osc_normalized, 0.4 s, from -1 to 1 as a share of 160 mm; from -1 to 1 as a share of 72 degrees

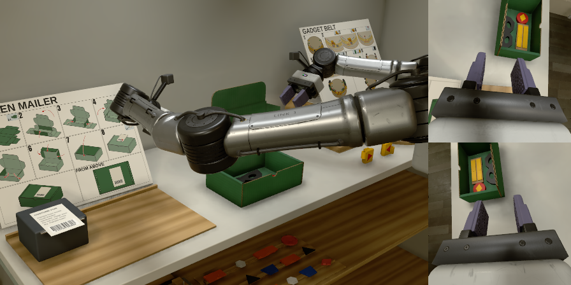R 642 -120 197, 0 82 -57, 100 -2 -3, 44. L 645 299 196, -1 -82 -57, -100 1 1, 44. Base. Camera -373 1031 673, 71 -59 -38, -63 -77 2

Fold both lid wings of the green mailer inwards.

[-0.010, 0.270, -0.182, 0.003, -0.004, 0.001, 0.49, -0.005, -0.278, -0.187, -0.002, 0.004, -0.001, 0.49, 0.000, 0.000, 0.000]
